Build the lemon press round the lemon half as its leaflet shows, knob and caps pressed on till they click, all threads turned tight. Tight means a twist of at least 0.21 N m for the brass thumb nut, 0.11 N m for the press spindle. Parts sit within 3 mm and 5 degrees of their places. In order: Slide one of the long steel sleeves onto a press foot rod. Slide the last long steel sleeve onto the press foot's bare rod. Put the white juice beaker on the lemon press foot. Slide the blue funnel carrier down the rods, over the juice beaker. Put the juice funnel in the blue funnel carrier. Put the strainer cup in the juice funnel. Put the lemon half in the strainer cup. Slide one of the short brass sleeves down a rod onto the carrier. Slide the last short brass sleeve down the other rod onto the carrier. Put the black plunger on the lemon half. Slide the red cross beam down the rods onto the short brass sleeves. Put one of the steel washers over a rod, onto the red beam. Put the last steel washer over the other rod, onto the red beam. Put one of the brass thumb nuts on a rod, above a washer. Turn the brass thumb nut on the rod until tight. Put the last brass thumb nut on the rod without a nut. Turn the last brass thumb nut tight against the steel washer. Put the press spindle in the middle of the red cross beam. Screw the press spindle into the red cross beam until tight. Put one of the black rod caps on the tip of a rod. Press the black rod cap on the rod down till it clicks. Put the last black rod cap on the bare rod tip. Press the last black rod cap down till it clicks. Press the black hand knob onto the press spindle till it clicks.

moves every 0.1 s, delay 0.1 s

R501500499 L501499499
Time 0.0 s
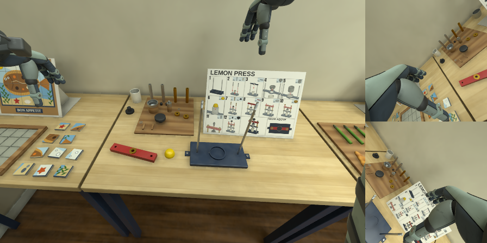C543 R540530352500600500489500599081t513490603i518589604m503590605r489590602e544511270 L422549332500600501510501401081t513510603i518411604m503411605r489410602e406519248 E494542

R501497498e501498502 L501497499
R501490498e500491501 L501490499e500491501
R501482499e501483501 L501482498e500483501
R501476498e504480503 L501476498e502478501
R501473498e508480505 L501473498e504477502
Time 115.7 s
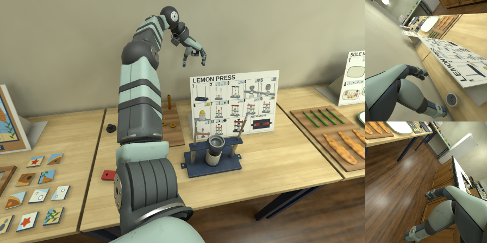C547 R612594222500600500600500500081t513492603i520586605m505588606r491534555e556510171 L510588421501600499404500471075t513504604i520417605m506417605r492466555e472549348 E565546

L487549510501487501500
L488550506501488501500
L489551505501488500500
L489551504500488500500
L490550505500488500500
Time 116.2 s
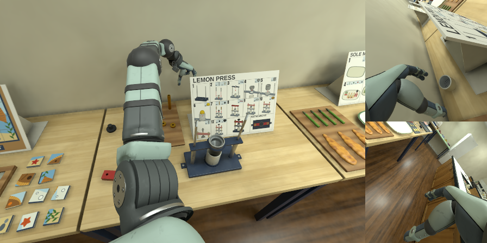C547 R612594222500600500600500500081t513492603i520586605m505588606r491534555e556510172 L504617427500600500415500448075t513504604i520417605m506417605r492466555e475554351 E565546

L497545507501490500500
L505539508501493500500
L511525508501496500500
L512512506
L508503502
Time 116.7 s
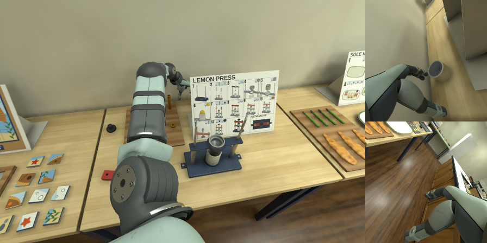C547 R612594222500600500600500500081t513492603i520586605m505588606r491534555e556510171 L506638432500600500423500437075t513504604i520417605m506417605r492466555e478566353 E565546

hold
hold
hold
hold
hold
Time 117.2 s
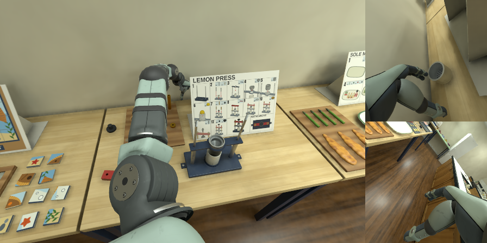C547 R612594222500600500600500500081t513492603i520586605m505588606r491534555e556510171 L507639433500600500422500437075t513504604i520417605m506417605r492466555e478566354 E565546

L500498497
hold
L500498497
hold
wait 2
L505499499
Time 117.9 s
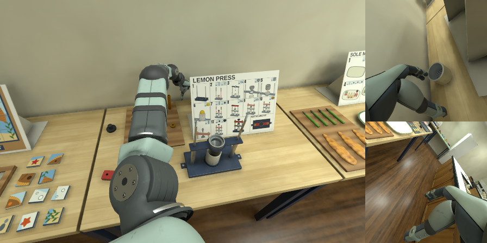C547 R612594222500600500600500500081t513492603i520586605m505588606r491534555e556510171 L507638432500600500422500437075t513504604i520417605m506417605r492466555e478566354 E565546

L511500500
L518501502
L523502503
L524504504
L522505503t500497500i500501500m500502500
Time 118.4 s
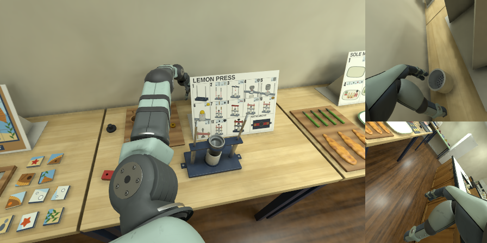C547 R612594222500600500600500500081t513492603i520586605m505588606r491534555e556510171 L516640434500600500422500437075t513504604i520417605m506417605r492466555e484572354 E565546

L513509501t500498500i500503500m500501500
L505514499t500494501m500503500
L500514498t500498500i500501500m500501500
L499511498
Lt500495500i500502500m500502500r500500499
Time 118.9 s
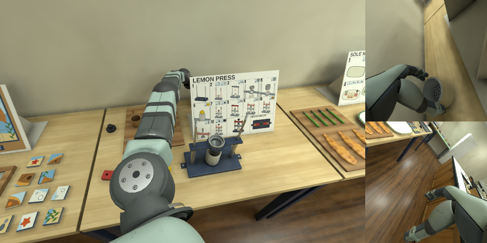C547 R611594222500600500600500500081t513492603i520586605m505588606r491534555e556510171 L522647435500600500423500437068t513500605i520419605m505419605r492466555e486581354 E565546

Lt500501500i500502500r500501500
hold
L499499497t499500500i500502500m500503500r500500501
Lt500501500i500504500m500505500
Li500504500m500505500
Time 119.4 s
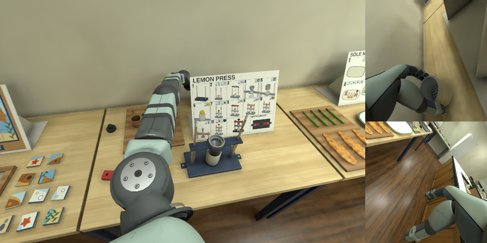C547 R612594222500600500600500500081t513492603i520586605m505588606r491534555e556510171 L521648435500600500422500437065t513499605i520422605m505422605r492466556e486582354 E565546

Lt500501500i500504500m500505500
Li500504500m500505500
Li500505500m500505500
Lm500505500
Li500505500m500505500
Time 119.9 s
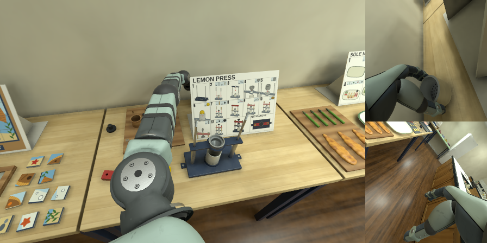C547 R612594222500600500600500500081t513492603i520586605m505588606r491534555e556510171 L521648435500600500422500437059t513500605i520429605m505429605r492466556e486582354 E565546

Li500505500m500505500
Li500505500m500500499
Li500505500m500499500
Lt500497501i500501500m500502500
Lt500492501i499502500m500504500r500500498
Lt500487501i499504499m500507499
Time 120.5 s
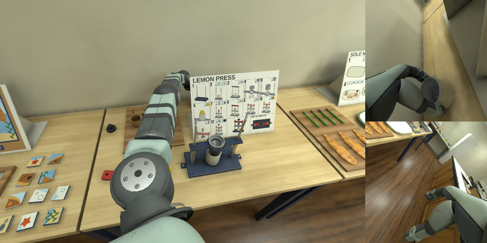C547 R612594222500600500600500500081t513492603i520586605m505588606r491534555e556510171 L521648435500600500422500437054t513500605i520433606m505433605r492466555e486582354 E565546

Lt501487500i499505499r500500497
hold
L500498498r500500498
Lt500489501r500500498
Lr500500498
hold
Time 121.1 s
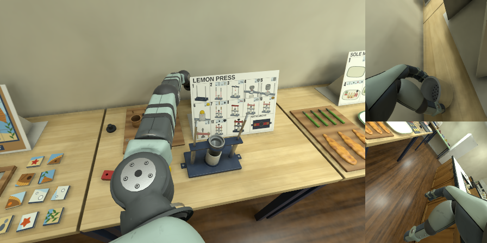C547 R612594222500600500600500500081t513492603i520586605m505588606r491534555e556510171 L521648435500600500422500437053t513499605i520433605m505433605r492466551e486582354 E565546

Lr500500498
L499498497
hold
Lr500499498
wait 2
L497493496
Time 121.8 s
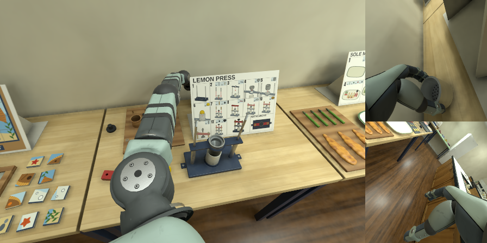C547 R612594222500600500600500500081t513492603i520586605m505588606r491534555e556510171 L521648435500600500422500437053t513499605i520433605m505433605r492465548e486581354 E565546

L492488495t499489500r500499499
L483485494500500500500
L474484492
L471482491
L472478490500501500500
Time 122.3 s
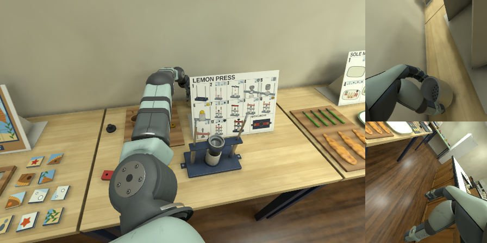C547 R612594222500600500600500500081t513492603i520586605m505588606r491534555e556510171 L510639432500600500422500437053t512499605i520433605m505433605r492464547e480568354 E565546

L474469487500504500500
L475459485500506501500
L474454483499506501500
L474453483499506500500
L474454483500507500500
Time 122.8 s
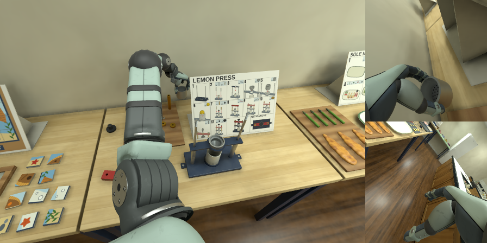C547 R612594222500600500600500500081t513492603i520586605m505588606r491534555e556510171 L495617425500600500416501445053t512499605i520433605m505433605r492464547e472551349 E565546

L475455481500508501500
L479455476499509501500e488479488
L485457471499511500500e493482488
L494462463500514500500t501490501e500477486
L503469456499516501500e507471482
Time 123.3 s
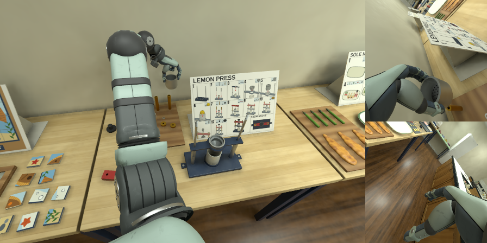C547 R612594222500600500600500500081t513492603i520586605m505588606r491534555e556510171 L487597412501600501408501461053t512499605i520433605m505433605r492464547e468537341 E565546

L513478452499517501500e514469480
L520488451499517500500
L525496451500517500500e525475480
L529501453500517500500e526478480
L530502454499516500500e525481480
